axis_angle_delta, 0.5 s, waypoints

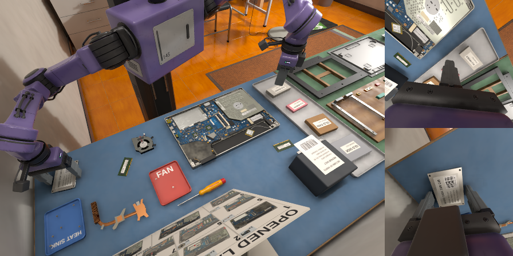R 192 -590 816, 0 0 -100, 54 84 0, 80. L 517 130 922, 0 0 -100, -34 94 0, 0. Base. Camera 697 -489 1390, -45 43 -78, 73 68 -4

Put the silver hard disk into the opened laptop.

right position: 0.0 0.0 0.0; gripper: 6.9
left position: 0.0 0.0 0.0
base: 0.0 0.0 0.0
